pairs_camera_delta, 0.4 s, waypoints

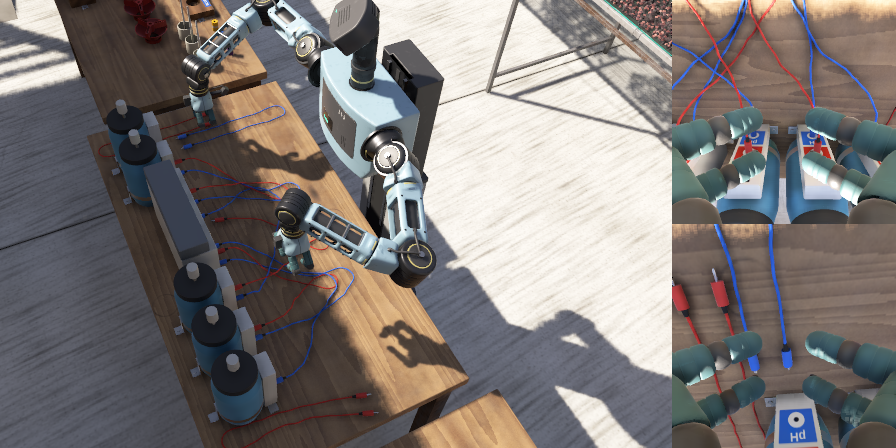R -433 -335 2137, -5 60 80, 38 75 -54, 26, tips 19 -21 109, 19 21 109, -19 21 109, -19 -22 109. L -108 94 1652, -5 60 80, 45 73 -52, 26, tips 19 21 109, 19 -21 109, -19 -21 109, -19 21 109. Base. Camera 1626, 5 -60 -80

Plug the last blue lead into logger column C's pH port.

R: position x=-45 y=+52 z=+36 rotation rx=+0.1 ry=+0.4 rz=+0.1 grip=-1 thumb thumb_x=+0 thumb_y=+0 thumb_z=+0 index index_x=+0 index_y=+0 index_z=+0 middle middle_x=+0 middle_y=+0 middle_z=+0 ring ring_x=+0 ring_y=+0 ring_z=+0 | L: position x=-1 y=+0 z=+0 rotation rx=+0.0 ry=+0.0 rz=+0.0 grip=+1 thumb thumb_x=+0 thumb_y=+0 thumb_z=+0 index index_x=+0 index_y=+0 index_z=+0 middle middle_x=+0 middle_y=+0 middle_z=+0 ring ring_x=+0 ring_y=+0 ring_z=+0 | base forward=+0 left=+0 turn_left=+0.0
